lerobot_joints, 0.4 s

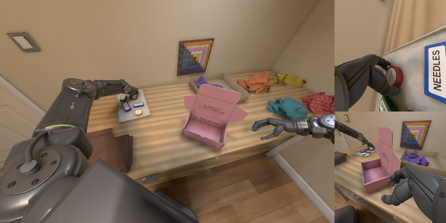R joints 74 52 -83 71 135 -67 -29, 540 -211 952, -46 44 -77, 69 72 0, 34, tips 13 16 104, 18 63 105, 3 63 105, -11 63 102, -23 65 92. L joints 80 57 -118 52 81 -21 8, 599 571 820, 0 34 -94, -100 0 0, 58, tips 13 -10 104, 20 -87 105, 5 -74 105, -8 -33 56, -18 -33 50. Torso joints 720. Base. Head 27 48. Camera 125 36 1389, 60 30 -74, 45 -89 0
{"right_j1.pos": 74.3, "right_j2.pos": 51.5, "right_j3.pos": -82.9, "right_j4.pos": 70.6, "right_j5.pos": 134.9, "right_j6.pos": -67.2, "right_j7.pos": -28.6, "right_grip.pos": 42, "right_thumb_x.pos": 12.6, "right_thumb_y.pos": 16.5, "right_thumb_z.pos": 104.3, "right_index_x.pos": 17.6, "right_index_y.pos": 62.8, "right_index_z.pos": 105.4, "right_middle_x.pos": 3.2, "right_middle_y.pos": 62.8, "right_middle_z.pos": 105.2, "right_ring_x.pos": -10.6, "right_ring_y.pos": 63.2, "right_ring_z.pos": 101.8, "right_little_x.pos": -22.8, "right_little_y.pos": 64.8, "right_little_z.pos": 92.0, "left_j1.pos": 80.4, "left_j2.pos": 57.1, "left_j3.pos": -118.2, "left_j4.pos": 52.0, "left_j5.pos": 80.8, "left_j6.pos": -20.7, "left_j7.pos": 8.0, "left_grip.pos": 72, "left_thumb_x.pos": 12.6, "left_thumb_y.pos": -9.7, "left_thumb_z.pos": 104.3, "left_index_x.pos": 19.5, "left_index_y.pos": -87.3, "left_index_z.pos": 105.0, "left_middle_x.pos": 5.3, "left_middle_y.pos": -73.9, "left_middle_z.pos": 105.3, "left_ring_x.pos": -8.5, "left_ring_y.pos": -33.2, "left_ring_z.pos": 56.2, "left_little_x.pos": -18.1, "left_little_y.pos": -32.8, "left_little_z.pos": 50.2, "t1.pos": 720.3, "forward.pos": 0.0, "left.pos": 0.0, "turn_left.pos": 0.0, "pan.pos": 26.9, "tilt.pos": 48.0}

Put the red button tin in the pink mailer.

{"right_j1.pos": 74.3, "right_j2.pos": 51.5, "right_j3.pos": -82.9, "right_j4.pos": 70.6, "right_j5.pos": 134.9, "right_j6.pos": -67.2, "right_j7.pos": -28.6, "right_grip.pos": 42, "right_thumb_x.pos": 12.7, "right_thumb_y.pos": 16.4, "right_thumb_z.pos": 104.3, "right_index_x.pos": 17.7, "right_index_y.pos": 62.6, "right_index_z.pos": 105.3, "right_middle_x.pos": 3.2, "right_middle_y.pos": 62.0, "right_middle_z.pos": 105.2, "right_ring_x.pos": -10.6, "right_ring_y.pos": 62.4, "right_ring_z.pos": 101.8, "right_little_x.pos": -23.6, "right_little_y.pos": 64.5, "right_little_z.pos": 92.0, "left_j1.pos": 80.4, "left_j2.pos": 57.1, "left_j3.pos": -118.2, "left_j4.pos": 52.0, "left_j5.pos": 80.7, "left_j6.pos": -20.7, "left_j7.pos": 8.0, "left_grip.pos": 45, "left_thumb_x.pos": 12.8, "left_thumb_y.pos": -23.9, "left_thumb_z.pos": 103.3, "left_index_x.pos": 19.5, "left_index_y.pos": -79.3, "left_index_z.pos": 107.2, "left_middle_x.pos": 5.2, "left_middle_y.pos": -65.8, "left_middle_z.pos": 104.2, "left_ring_x.pos": -8.5, "left_ring_y.pos": -33.4, "left_ring_z.pos": 52.5, "left_little_x.pos": -17.1, "left_little_y.pos": -32.8, "left_little_z.pos": 47.8, "t1.pos": 720.3, "forward.pos": 0.0, "left.pos": -0.2, "turn_left.pos": 0.0, "pan.pos": 26.8, "tilt.pos": 48.0}
